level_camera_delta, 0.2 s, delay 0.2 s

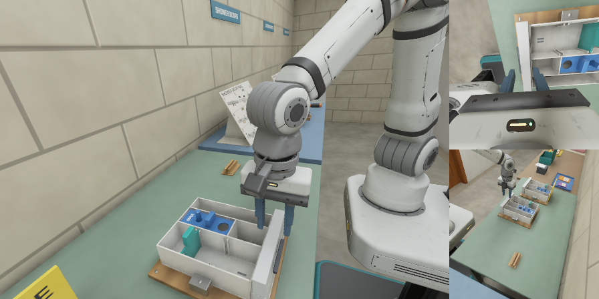R 70 299 295, 0 100 0, -91 0 42, 38. Camera 424, -3 42 91, 100 8 0

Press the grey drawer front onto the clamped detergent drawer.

R532429519
